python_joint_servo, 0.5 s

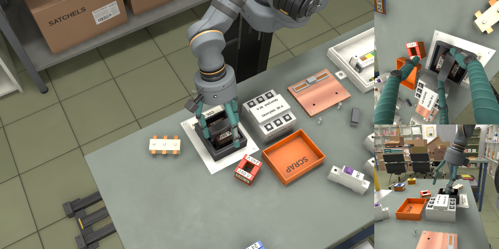R joints 16 58 27 102 10 57 105, 416 -389 1109, 34 1 -94, -47 -86 -18, 94. Torso joints 887. Camera 876 -695 2072, -48 20 -86, 47 88 -5
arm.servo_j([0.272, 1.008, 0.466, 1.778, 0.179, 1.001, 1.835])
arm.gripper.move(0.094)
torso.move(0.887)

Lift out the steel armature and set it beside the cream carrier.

arm.servo_j([0.347, 0.916, 0.455, 1.606, 0.064, 1.170, 1.946])
arm.gripper.move(0.091)
